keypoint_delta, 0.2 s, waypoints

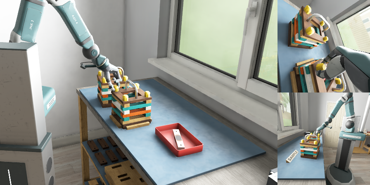R -99 536 1354, 27 95 -17, 55 -1 83, 13, tips 15 27 125, 15 67 126, 7 43 74. Base. Camera 714, 1 38 92, 100 -3 0

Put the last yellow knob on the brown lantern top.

R528494485450512545445513513t501517495i503483494m500500497 B500500500
